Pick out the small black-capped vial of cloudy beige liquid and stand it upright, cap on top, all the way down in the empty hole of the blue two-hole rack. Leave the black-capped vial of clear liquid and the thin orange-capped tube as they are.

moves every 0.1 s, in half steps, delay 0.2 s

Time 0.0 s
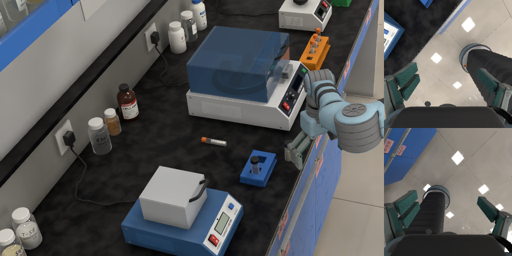C538 R680763686500600500593500537120e701724632 L549779564500600500593500537120e559710506

hold
L498500502502500500500
L488504512506498504500
L474510526512494508500
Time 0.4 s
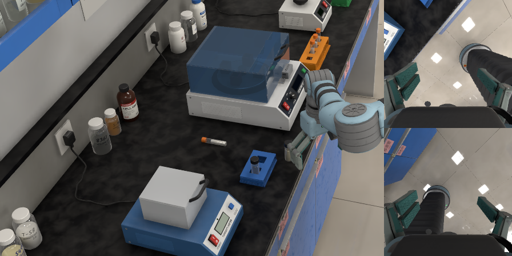C538 R680763686500600500593500537120e701724632 L549779564500600500593500537120e559710506

L459518545520490514500
L449526563526486518500
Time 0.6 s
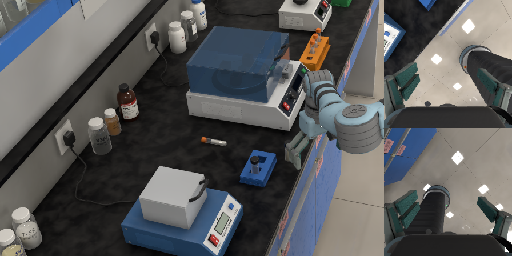C538 R680763686500600500593500537120e701724632 L546779567498600504592500538120e560715506

L445532583532482519500
L452534599532478519500
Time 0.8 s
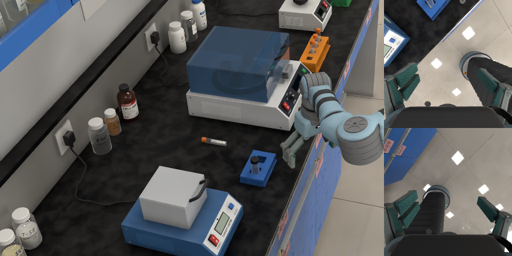C538 R680763686499600500593500537120e701724632 L541782572493599512590501543120e561724507

L464532613530478520500
L482526622526480518500
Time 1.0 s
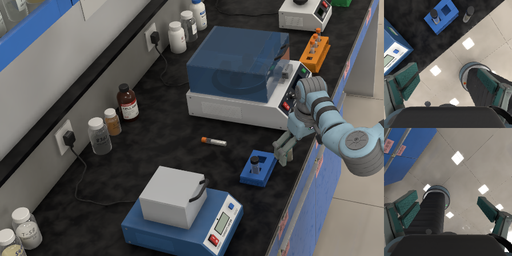C538 R680763686500600500593500537120e701724632 L536786582486597522587501549120e565736513

L502518628522482516500
L518508622518486514500
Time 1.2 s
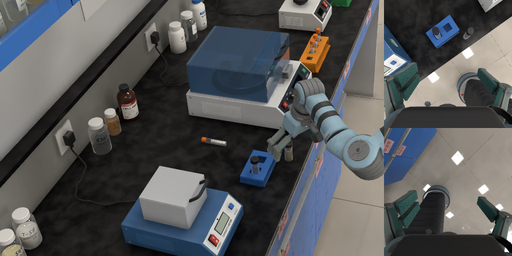C538 R680763686500600500593500537120e701724632 L533789594480593530584500555120e570746524

L528498612514490510500
L529492590510494508500
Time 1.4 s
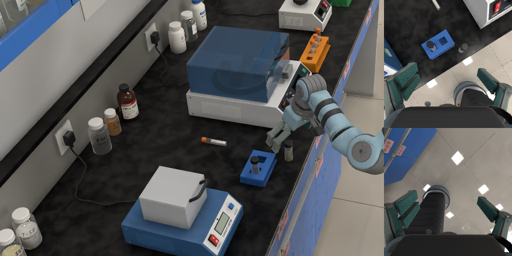C538 R680763686500600500593500537120e701724632 L535790606476591534581500559120e575753535

L523490562
L512494528
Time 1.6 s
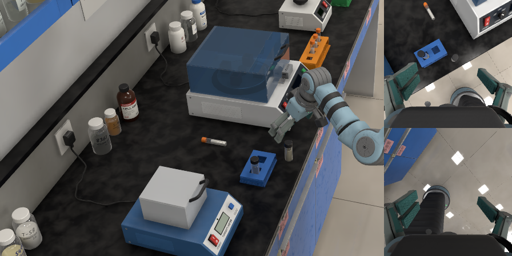C538 R680763686500600500593500537120e701724632 L538789616473589536579499561120e580755544

hold
R500498498 L500500500502500502500
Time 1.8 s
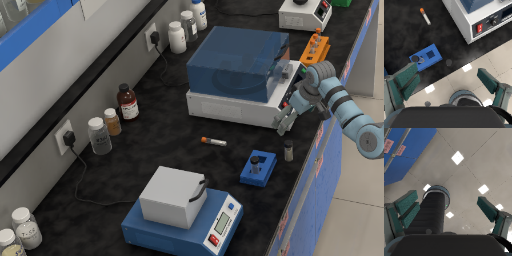C538 R680764686500600500593500537120e701724632 L539789620472589536579500561120e582756548

L500500500
hold
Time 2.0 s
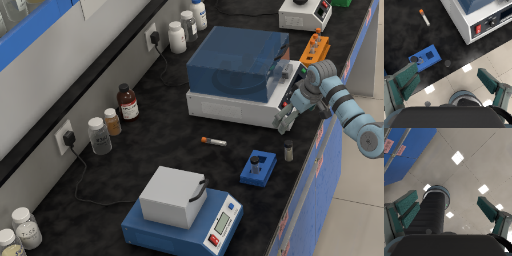C538 R680763686500600500593500537120e701724632 L539789620472589537579500561120e582756548

R502506500 L502504500
R502518500e500518500 L502518500e500518500
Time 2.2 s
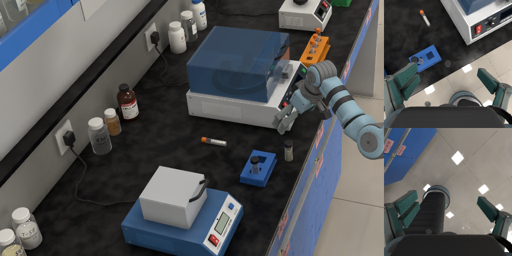C538 R680763686500600500593500537120e701724632 L539789620471588537579500561120e582756548

R500534500e500534500 L500534500e500534500
R500550500e500550500 L500550500e500548500
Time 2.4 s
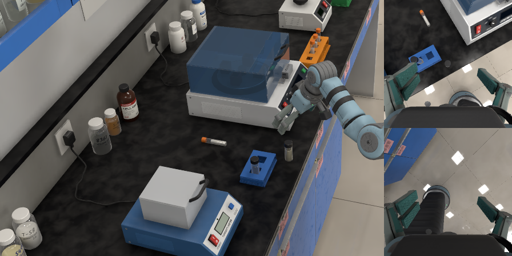C538 R680765686499600500593500537120e702725632 L540790620471588537579500561120e583757547

R498552500e500550500 L500550500e500548500
R500548500e500548500 L500548500e500546500
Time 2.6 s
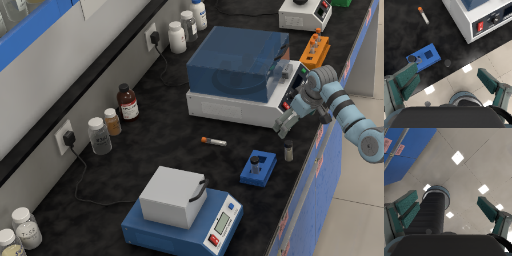C538 R680770686499600500593500537120e702730632 L540795620471588537579500561120e583762547

R500542500e500544500 L500544500e500544500
R502538498e500542500 L500538500e498544502
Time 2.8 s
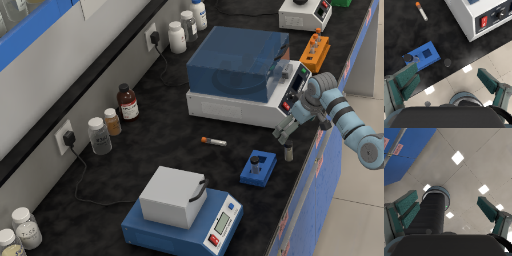C538 R680775686500600500593500537120e702735632 L539800620471588537579500561120e583767547

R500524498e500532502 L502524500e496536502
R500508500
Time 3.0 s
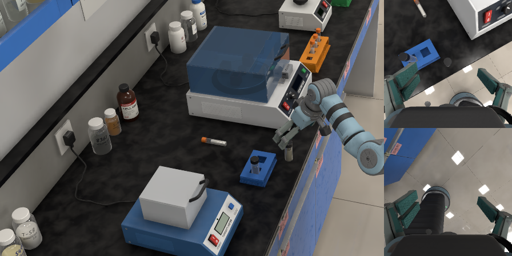C538 R680780686500600500593500537120e702739632 L539805620471588537579500561120e583771547

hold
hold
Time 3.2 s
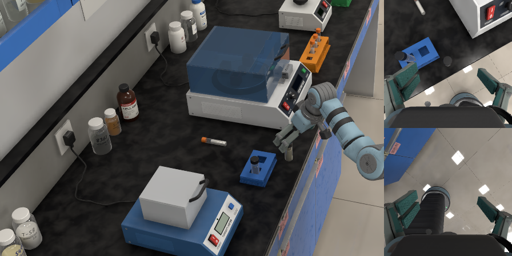C538 R680781686499600500593500537120e701741632 L540806620471588537579500561120e582774548

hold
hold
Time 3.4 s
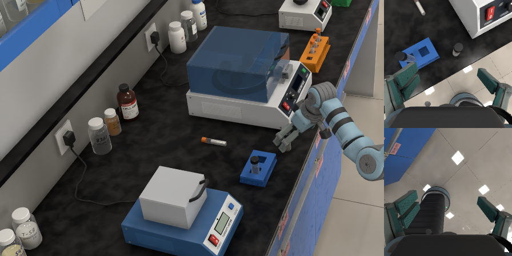C538 R680780686500600500593500537120e701741633 L540806620471588537579500561120e582773548

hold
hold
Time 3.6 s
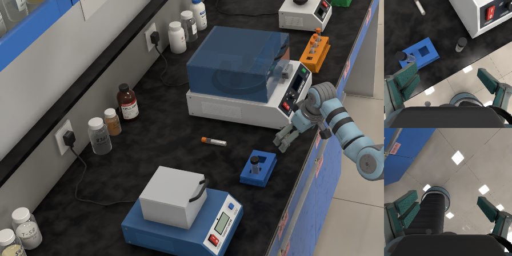C538 R680780686500600500593500537120e701741632 L540806620471588537579500561120e582773548

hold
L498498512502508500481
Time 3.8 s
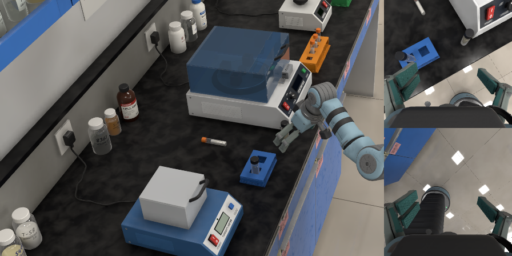C538 R680781686500600500593500537120e701741632 L540806620471588537579500561120e582773548

L496496528502518500462
L493492544504526502500
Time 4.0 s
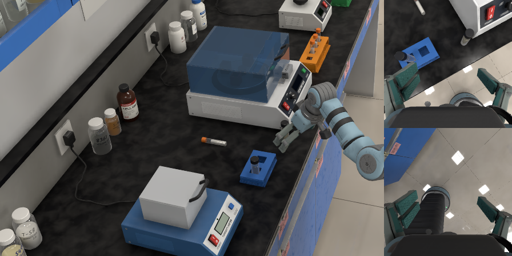C538 R680780686500600500593500537120e701741632 L539806621472588538580500560119e582773548

L491490554506534502460
L491488560506538504473
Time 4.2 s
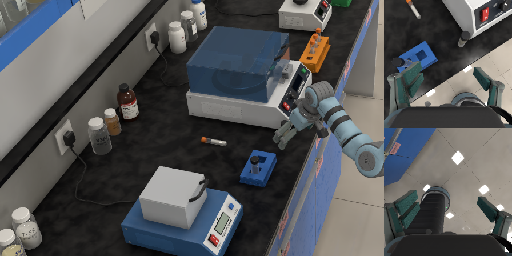C538 R680780686500600500593500537120e701741632 L539805625475588541585499552089e582771551

L491488562506538504475
L491488562506538504500
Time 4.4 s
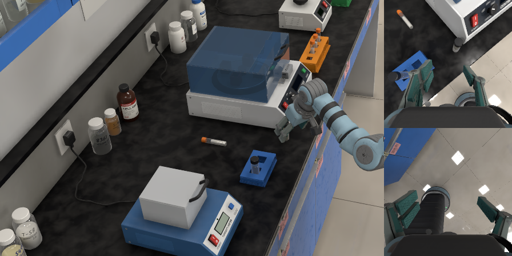C538 R680781686500600500593500537120e701741632 L538804631481587546591499541063e581768556

L491488560506538504500
L491488554506534504500
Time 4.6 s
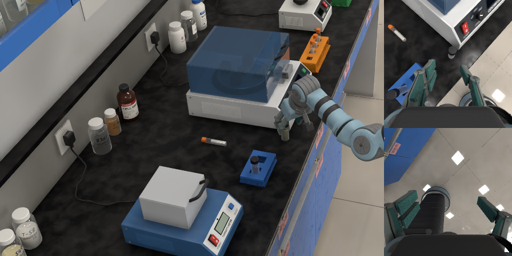C538 R680781686500600500593500537120e701741632 L537804638487586549596499527043e580764562

L493490548506526502500
L497494536504514502500
